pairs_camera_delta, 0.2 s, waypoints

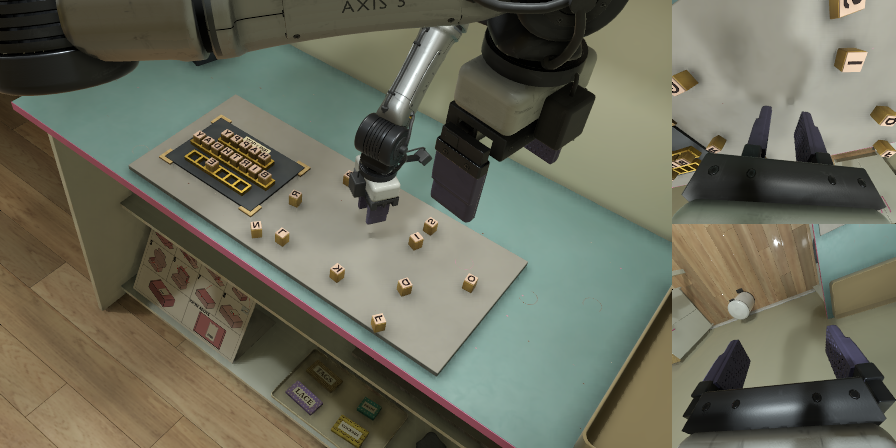R 128 -45 587, -6 68 74, 74 -46 48, 94. L 68 -28 1399, -6 67 74, 33 71 -62, 31. Base. Camera 1082, 6 -67 -74

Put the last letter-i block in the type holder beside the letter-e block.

R: position x=+0 y=+0 z=+0 | L: position x=+51 y=+19 z=-13 rotation rx=+0.4 ry=-5.0 rz=-5.8
